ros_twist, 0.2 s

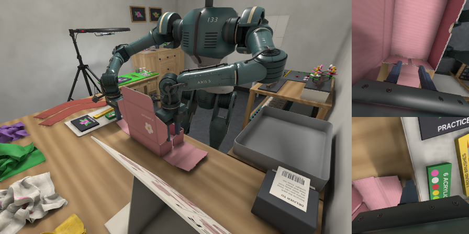R 444 -288 21, 0 1 -100, -16 -99 -1, 0. L 473 77 72, -3 0 -100, -98 18 3, 44. Base. Camera 886 370 450, -72 -48 -51, -55 84 -2

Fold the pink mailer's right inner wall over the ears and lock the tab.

right_twist: {linear: {x: 0.000, y: -0.003, z: -0.015}, angular: {x: 0.00, y: 0.00, z: 0.00}}
right_gripper: {position: 0.001}
left_twist: {linear: {x: 0.000, y: 0.000, z: 0.000}, angular: {x: 0.00, y: 0.00, z: 0.00}}
left_gripper: {position: 0.045}
cmd_vel: {linear: {x: 0.000, y: 0.000}, angular: {z: 0.00}}
